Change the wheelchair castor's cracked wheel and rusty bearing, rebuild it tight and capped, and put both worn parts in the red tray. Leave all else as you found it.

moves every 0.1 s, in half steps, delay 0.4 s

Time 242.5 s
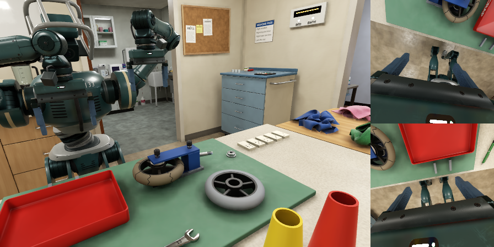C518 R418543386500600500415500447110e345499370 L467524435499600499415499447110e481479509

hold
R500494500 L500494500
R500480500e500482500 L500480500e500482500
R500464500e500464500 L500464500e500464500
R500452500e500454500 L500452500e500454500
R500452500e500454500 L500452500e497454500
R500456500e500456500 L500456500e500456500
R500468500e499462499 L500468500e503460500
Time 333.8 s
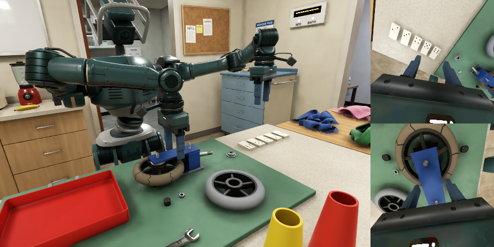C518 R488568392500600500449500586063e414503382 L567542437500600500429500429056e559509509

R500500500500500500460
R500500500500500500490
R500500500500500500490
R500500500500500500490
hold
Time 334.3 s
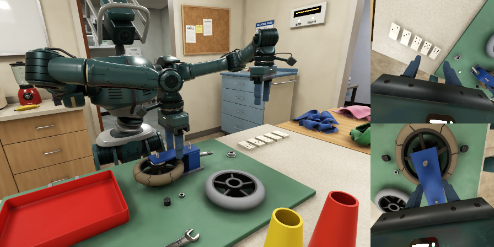C518 R488568392500600500450500587049e414503382 L567542437500600500429500429056e559509509

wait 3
R500486500
R500472500
R500462500
R498464504
R498464524
R494470549
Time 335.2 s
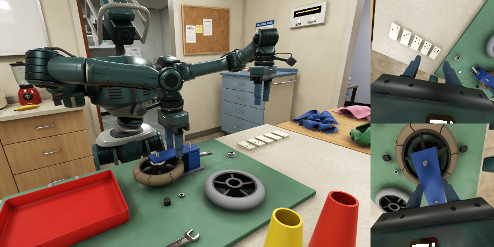C518 R488565392500600500450500587049e413502382 L567543437500600500429500429056e559509509

R493496578
R490522594
R490546594
R492562585e529512511
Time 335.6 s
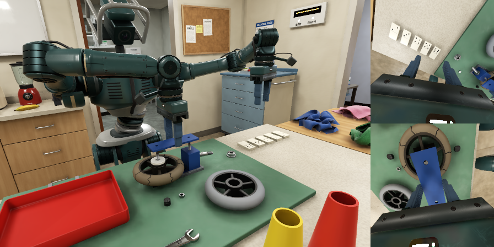C518 R487558398500600500450500587049e413498383 L567543437500600500429500429056e559509509

R494576558
R496584534
R498574516
R498552504
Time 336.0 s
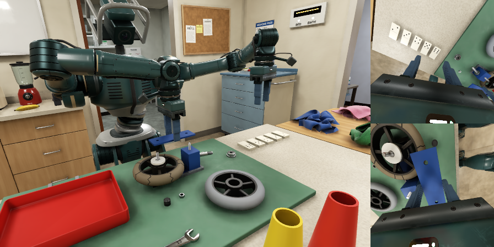C518 R485567417500600500450500587049e418498386 L567542437500600500429500429056e559509509

R500532500
R500518500500500500510
R500508500500500500509
R500502500
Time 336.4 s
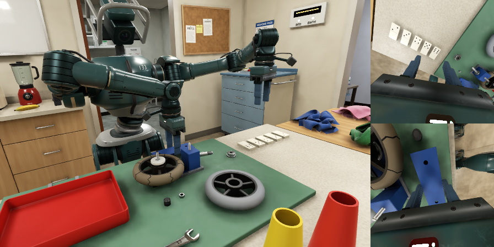C518 R485582421500600500450500587049e421505386 L567543437500600500429500429056e559508509

hold
hold
hold
R499476499500490500500
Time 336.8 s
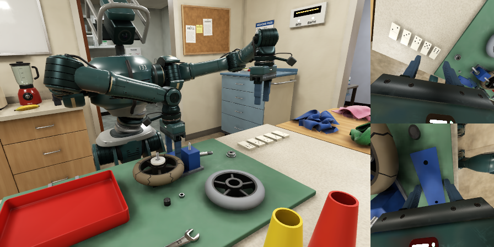C518 R485585421500600500450500587058e422507386 L567542437500600500429500429056e559508509

R499452493500476500497
R495430477500450500500
R490422460500426500500
R485428437500412500500
R481438424500408500500
R479450416500408500500
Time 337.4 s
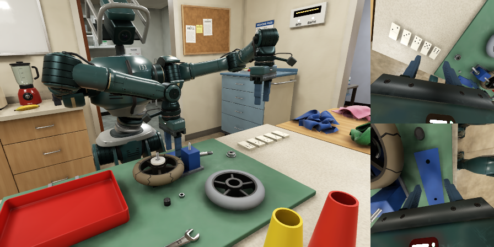C518 R485578420500600500440500580055e419503385 L567542437500600500429500429056e559509509

R477458412500406500500
R479470410500408500500
R480484414500414500500e468506489
R484512439499430501500
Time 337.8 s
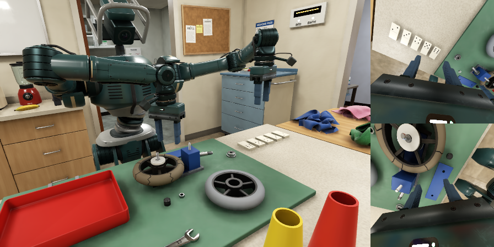C518 R481563407500600500404500528055e409501381 L567543437500600500429500429056e559509509

R491534467499450501500
R498530489500474500500
hold
hold
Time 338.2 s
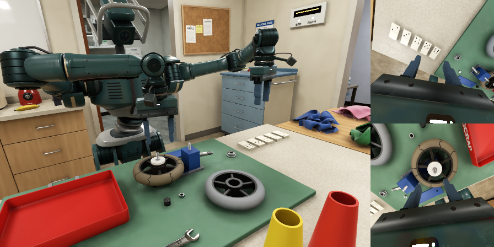C518 R477558388500600501406501466055e401503378 L567543437500600500429500429056e559509509

hold
R500500500
R500504500
R500520500
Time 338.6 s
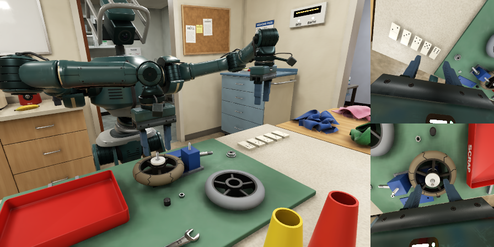C518 R476563386500600501413500451055e401505377 L567542437500600500429500429056e559509509

R499538499
R499536499
R500524500
R500512500
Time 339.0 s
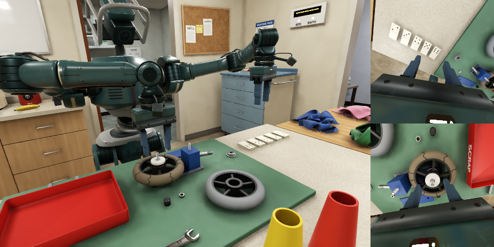C518 R476564386500600500413500451055e401506377 L567542437500600500429500429056e559509509

R499508501
R500504500
hold
R500500500499500501460
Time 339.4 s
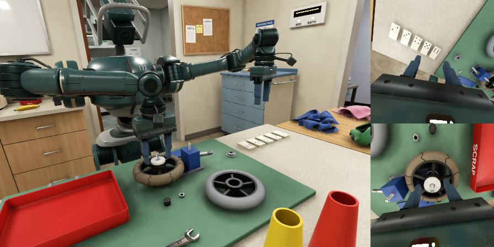C518 R476570386500600500413500451055e401509377 L567542437500600500429500429056e559509509

R500500500499498501460
R500500500500498500460
R500500500500500500460
R500500500500500500490
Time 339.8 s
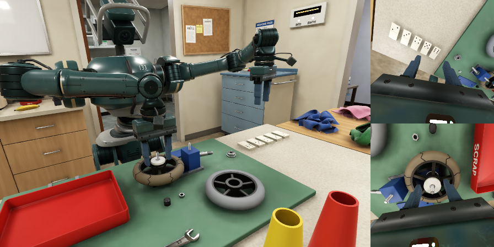C518 R476570386500600500413500451052e401509377 L567542437500600500429500429056e559509509

R500500500500500500490
R500500500500500500490
hold
hold
hold
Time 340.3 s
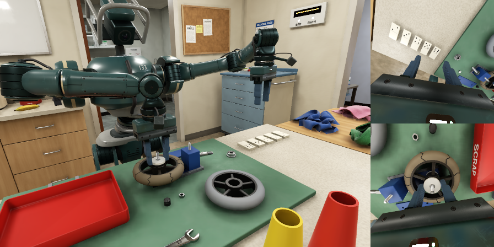C518 R476570386500600500413500451041e401509377 L567542437500600500429500429056e559509509

hold
R500482500
R500464500
R500454500
R496458501
R480462511
R458472523
R435500536
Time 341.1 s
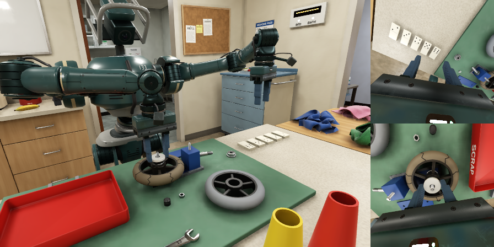C518 R476565386500600500413500451041e401506377 L567542437500600500429500429056e559509509

R421530544
R419552546e434516491
R427564542e445520494
R445574532e458532493
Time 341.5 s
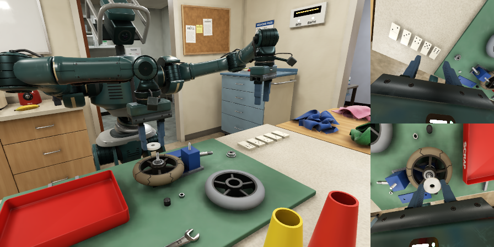C518 R470559389500600500413500451041e394504376 L567543437500600500429500429056e559509509

R461578523e472536493
R480568511500500500500e487532495
R493550504e497522497
R500532500
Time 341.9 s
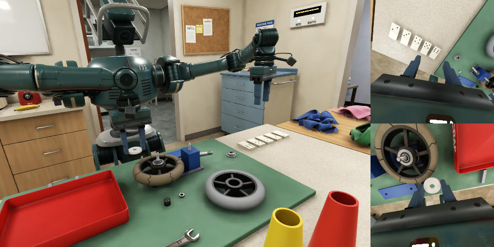C518 R454570398500600500413500451041e382508374 L567542437500600500429500429056e559509509

R501518501500500500510
R500506500500500500509
R500502500
hold
